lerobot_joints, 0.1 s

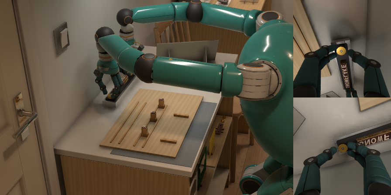R joints 114 44 -72 60 91 -94 -34, 650 -145 52, -1 -1 -100, 27 96 -1, 26, tips 0 -22 145, 12 21 146, -12 21 146. L joints 117 33 -73 52 -90 93 32, 652 63 52, 0 0 -100, 98 -20 0, 27, tips 0 23 145, 12 -21 146, -12 -21 147. Torso joints 360. Base. Camera -64 1550 943, 31 -82 -49, -94 -33 -4
{"right_j1.pos": 114.4, "right_j2.pos": 44.4, "right_j3.pos": -72.4, "right_j4.pos": 59.6, "right_j5.pos": 90.8, "right_j6.pos": -93.5, "right_j7.pos": -34.0, "right_grip.pos": 21, "right_thumb_x.pos": 0.0, "right_thumb_y.pos": -22.1, "right_thumb_z.pos": 144.8, "right_index_x.pos": 11.5, "right_index_y.pos": 21.1, "right_index_z.pos": 146.2, "right_middle_x.pos": -11.5, "right_middle_y.pos": 21.1, "right_middle_z.pos": 146.3, "left_j1.pos": 117.4, "left_j2.pos": 33.4, "left_j3.pos": -73.0, "left_j4.pos": 51.6, "left_j5.pos": -89.7, "left_j6.pos": 92.6, "left_j7.pos": 32.1, "left_grip.pos": 21, "left_thumb_x.pos": 0.0, "left_thumb_y.pos": 22.5, "left_thumb_z.pos": 145.0, "left_index_x.pos": 11.5, "left_index_y.pos": -21.1, "left_index_z.pos": 146.4, "left_middle_x.pos": -11.5, "left_middle_y.pos": -21.2, "left_middle_z.pos": 146.5, "t1.pos": 360.3, "forward.pos": 0.0, "left.pos": 0.0, "turn_left.pos": 0.0}

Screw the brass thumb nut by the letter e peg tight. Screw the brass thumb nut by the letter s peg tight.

{"right_j1.pos": 114.4, "right_j2.pos": 43.8, "right_j3.pos": -72.0, "right_j4.pos": 58.4, "right_j5.pos": 90.2, "right_j6.pos": -94.0, "right_j7.pos": -63.5, "right_grip.pos": 20, "right_thumb_x.pos": 0.0, "right_thumb_y.pos": -22.2, "right_thumb_z.pos": 144.8, "right_index_x.pos": 11.5, "right_index_y.pos": 21.2, "right_index_z.pos": 146.2, "right_middle_x.pos": -11.5, "right_middle_y.pos": 21.2, "right_middle_z.pos": 146.2, "left_j1.pos": 117.4, "left_j2.pos": 33.5, "left_j3.pos": -73.0, "left_j4.pos": 51.6, "left_j5.pos": -89.7, "left_j6.pos": 92.6, "left_j7.pos": 61.5, "left_grip.pos": 21, "left_thumb_x.pos": 0.0, "left_thumb_y.pos": 22.6, "left_thumb_z.pos": 145.0, "left_index_x.pos": 11.5, "left_index_y.pos": -20.6, "left_index_z.pos": 146.3, "left_middle_x.pos": -11.5, "left_middle_y.pos": -20.8, "left_middle_z.pos": 146.4, "t1.pos": 360.1, "forward.pos": 0.0, "left.pos": 0.0, "turn_left.pos": 0.0}
